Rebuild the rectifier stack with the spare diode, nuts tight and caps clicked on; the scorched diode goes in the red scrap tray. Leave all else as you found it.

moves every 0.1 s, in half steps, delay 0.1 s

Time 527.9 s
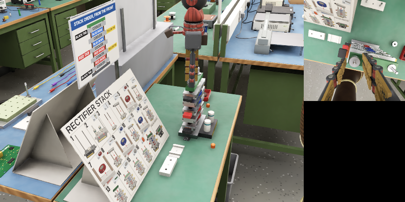C528 R532615504501600500508500600043e593462484

R501456498
R503438515500494500500
R507434546500484500500
R511448580500470500500
R509470607500454500500
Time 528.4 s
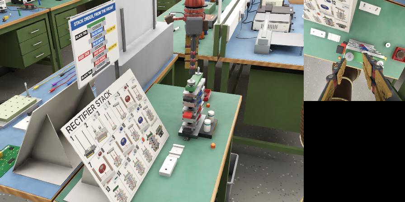C528 R532602513500600500497500600043e600456487

R511496621500446500500
R510516623501444498500
R510538616501444498500
R511558606503444500500
R512578591502444501500
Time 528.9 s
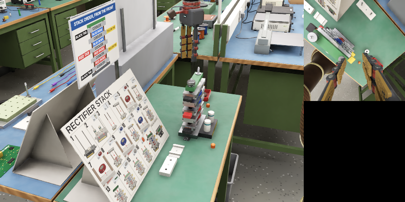C528 R534607541501600499453501588043e598462500

R510594574502444501500
R508606557502444501500
R505616539503446502500
R504620524504458501500
R503622510504474501500
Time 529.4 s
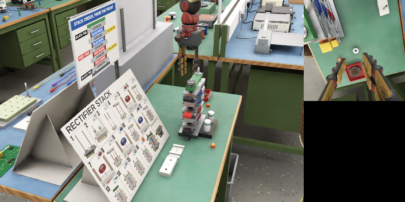C528 R536638559501600499415502552043e589488518

R500612503503486502500
R502594497
R502560497
R502524497
R501502496
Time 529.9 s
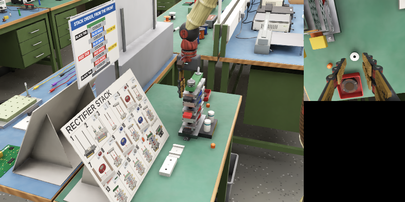C528 R536659560501600500411501546043e584503522

hold
hold
hold
hold
R498496499
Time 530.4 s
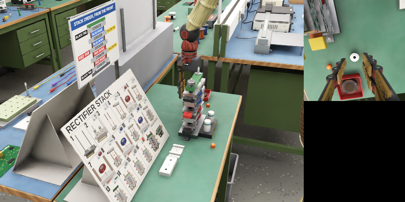C528 R536660560501600500412500547043e584504522

R500496497
hold
hold
hold
R502520497
R502542497
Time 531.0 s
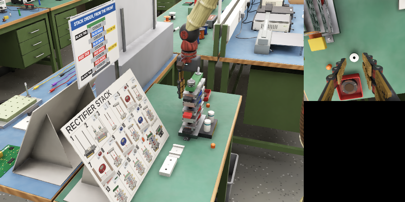C528 R535660559500600500412500547043e584504522

R504542495
R501524498
R501508498
hold
hold
